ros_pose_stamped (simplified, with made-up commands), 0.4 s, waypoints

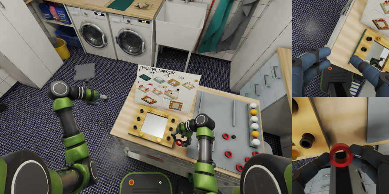R 344 -204 87, -28 10 -96, -43 -90 3, 31, tips 0 -24 145, 12 24 146, -12 24 146. L 510 250 286, 28 -19 -94, 5 -98 21, 32, tips 0 25 146, 12 -24 147, -12 -24 146. Base. Head 0 57. Camera 102 0 967, 54 0 -84, 0 -100 0
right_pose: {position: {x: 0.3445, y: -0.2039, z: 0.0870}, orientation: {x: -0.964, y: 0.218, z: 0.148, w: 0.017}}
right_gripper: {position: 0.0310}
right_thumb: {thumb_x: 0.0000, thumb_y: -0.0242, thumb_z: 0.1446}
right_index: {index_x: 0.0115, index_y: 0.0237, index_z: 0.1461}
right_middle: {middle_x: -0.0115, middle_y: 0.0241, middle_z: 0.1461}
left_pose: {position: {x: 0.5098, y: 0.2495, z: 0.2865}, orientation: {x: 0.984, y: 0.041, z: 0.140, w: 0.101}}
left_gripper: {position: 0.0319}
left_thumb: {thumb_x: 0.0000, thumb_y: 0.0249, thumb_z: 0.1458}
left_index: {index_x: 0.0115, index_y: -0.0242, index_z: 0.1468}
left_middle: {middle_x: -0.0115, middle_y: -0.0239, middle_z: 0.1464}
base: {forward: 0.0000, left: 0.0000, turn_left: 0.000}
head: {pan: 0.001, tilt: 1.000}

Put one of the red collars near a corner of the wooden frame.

right_pose: {position: {x: 0.4057, y: -0.0469, z: 0.0872}, orientation: {x: -0.991, y: 0.096, z: 0.091, w: -0.001}}
right_gripper: {position: 0.0159}
right_thumb: {thumb_x: 0.0000, thumb_y: -0.0167, thumb_z: 0.1426}
right_index: {index_x: 0.0115, index_y: 0.0184, index_z: 0.1449}
right_middle: {middle_x: -0.0115, middle_y: 0.0166, middle_z: 0.1440}
left_pose: {position: {x: 0.5098, y: 0.2499, z: 0.2864}, orientation: {x: 0.984, y: 0.041, z: 0.140, w: 0.102}}
left_gripper: {position: 0.0317}
left_thumb: {thumb_x: 0.0000, thumb_y: 0.0248, thumb_z: 0.1459}
left_index: {index_x: 0.0115, index_y: -0.0243, index_z: 0.1467}
left_middle: {middle_x: -0.0115, middle_y: -0.0243, middle_z: 0.1465}
